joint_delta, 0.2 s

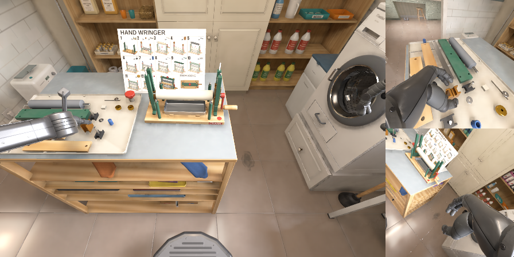R joints 75 101 -51 122 103 -72 4, 330 -400 1163, 0 0 -100, 94 34 -1, 33, tips 15 23 125, 23 71 126, 6 71 126, -10 40 66, -22 39 59. L joints 80 64 -109 94 28 -59 161, 548 457 900, 63 -15 -76, -10 -99 12, 42, tips 15 -18 125, 23 -76 125, 6 -75 125, -10 -40 66, -21 -39 60. Torso joints 351. Base. Head 0 50. Camera 71 0 1439, 64 0 -77, 0 -100 0

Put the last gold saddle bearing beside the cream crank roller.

R500500500500500500500499t500500500i500500500r500500500l500500500 L477489501483482511520500t500500500i500500499m500501500r500500500l501500500 B500500500
